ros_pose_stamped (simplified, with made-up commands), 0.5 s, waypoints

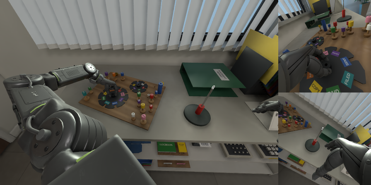R 508 -53 247, -13 12 -98, 71 70 -1, 81, tips 13 -10 103, 18 89 104, 3 90 105, -11 90 102, -24 88 86. L 315 557 28, -10 -36 -93, -97 25 1, 20, tips 13 -20 105, 20 -52 105, 5 -54 105, -9 -34 54, -18 -33 48. Base. Head 49 45. Camera 106 63 552, 46 54 -71, 76 -65 0
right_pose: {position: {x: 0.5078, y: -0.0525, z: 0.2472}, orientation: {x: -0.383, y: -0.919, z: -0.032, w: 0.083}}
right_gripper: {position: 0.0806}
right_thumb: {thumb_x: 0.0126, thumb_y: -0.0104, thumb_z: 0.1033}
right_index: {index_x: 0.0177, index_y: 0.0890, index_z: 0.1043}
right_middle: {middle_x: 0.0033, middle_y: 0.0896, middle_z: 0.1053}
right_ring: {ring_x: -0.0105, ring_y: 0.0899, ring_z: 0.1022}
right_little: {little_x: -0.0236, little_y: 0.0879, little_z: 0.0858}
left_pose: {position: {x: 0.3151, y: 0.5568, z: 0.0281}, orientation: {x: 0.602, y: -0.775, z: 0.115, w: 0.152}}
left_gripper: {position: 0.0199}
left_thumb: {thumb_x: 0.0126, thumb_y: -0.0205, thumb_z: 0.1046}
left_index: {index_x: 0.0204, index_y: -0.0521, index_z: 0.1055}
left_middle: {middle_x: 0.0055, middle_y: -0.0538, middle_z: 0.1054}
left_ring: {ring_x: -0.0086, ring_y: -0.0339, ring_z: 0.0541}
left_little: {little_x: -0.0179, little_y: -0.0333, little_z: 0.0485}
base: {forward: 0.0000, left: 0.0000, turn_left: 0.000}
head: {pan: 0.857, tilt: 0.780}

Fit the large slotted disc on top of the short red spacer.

right_pose: {position: {x: 0.5076, y: -0.0528, z: 0.2468}, orientation: {x: -0.383, y: -0.919, z: -0.032, w: 0.083}}
right_thumb: {thumb_x: 0.0125, thumb_y: -0.0103, thumb_z: 0.1033}
left_pose: {position: {x: 0.3378, y: 0.5234, z: 0.0967}, orientation: {x: 0.602, y: -0.775, z: 0.115, w: 0.153}}
left_gripper: {position: 0.0049}
left_thumb: {thumb_x: 0.0146, thumb_y: -0.0419, thumb_z: 0.0976}
left_index: {index_x: 0.0190, index_y: -0.0429, index_z: 0.1022}
left_middle: {middle_x: 0.0047, middle_y: -0.0439, middle_z: 0.1006}
left_ring: {ring_x: -0.0084, ring_y: -0.0336, ring_z: 0.0503}
left_little: {little_x: -0.0175, little_y: -0.0333, little_z: 0.0447}
base: {forward: 0.0003, left: -0.0004, turn_left: -0.001}
head: {pan: 0.855, tilt: 0.780}
